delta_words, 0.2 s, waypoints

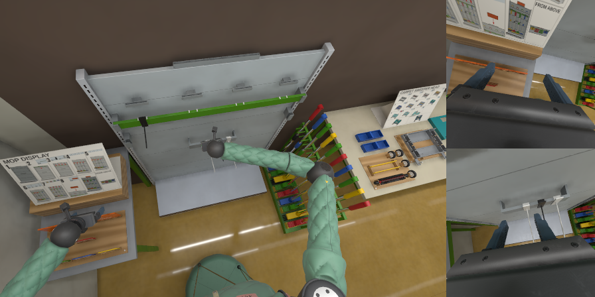R 27 1122 548, -13 82 56, 97 0 23, 55. L -499 1065 147, -12 86 49, 97 0 24, 102. Base. Camera 1355, 8 91 41, 100 -9 0

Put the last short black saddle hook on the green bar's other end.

R right 30 down 42 away 15 tipaway 0 L right 0 open 1 B500500500
